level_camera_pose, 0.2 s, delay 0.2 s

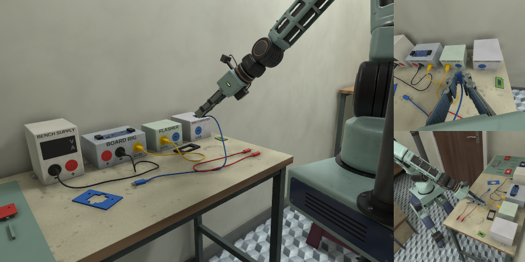R 13 196 899, -65 65 39, 51 0 86, 15. Camera 340, -1 28 96, 100 4 0
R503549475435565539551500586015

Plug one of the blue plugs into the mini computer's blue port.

R509559492447566554571500570008
